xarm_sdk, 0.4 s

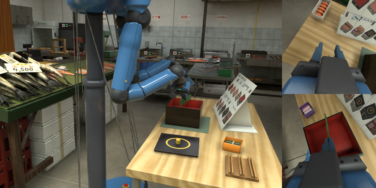R 394 -66 979, 45 50 -74, 74 -68 0, 3. L 583 267 987, 70 -19 -69, -26 -97 0, 42. Base. Camera -146 -1347 1345, 21 95 -25, 98 -21 2
right.set_servo_cartesian([394.4, -66.1, 979.1, -179.9, -42.1, 47.4])
right.set_gripper_position(23)
left.set_servo_cartesian([582.9, 267.2, 987.4, -180.0, -46.2, -15.2])
left.set_gripper_position(377)
base.move(0.0, 0.0, 0.0)

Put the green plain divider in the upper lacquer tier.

right.set_servo_cartesian([394.0, -67.4, 970.0, -179.9, -42.1, 48.4])
right.set_gripper_position(3)
base.move(0.0, 0.1, 0.0)
